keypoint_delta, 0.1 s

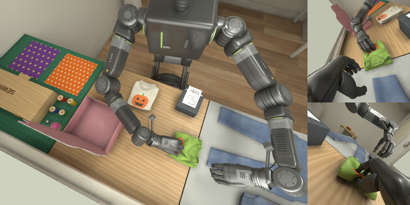R 114 761 61, 43 90 -11, 87 -44 -20, 0, tips 18 48 120, 28 58 126, 4 55 124, -13 52 122, -28 53 109. L 281 662 -43, -8 100 0, 99 8 -8, 47, tips 15 -16 125, 21 -77 126, 4 -78 125, -13 -78 122, -27 -80 110. Base. Camera 779, -1 93 37, 100 1 0

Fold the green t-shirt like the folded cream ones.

R500497500499500500499500500t502522487i492481492m501492496r500499500l500500500 L500500500504500499495500500t500499500i500501500m500500500r500500500l500500500 B500500500
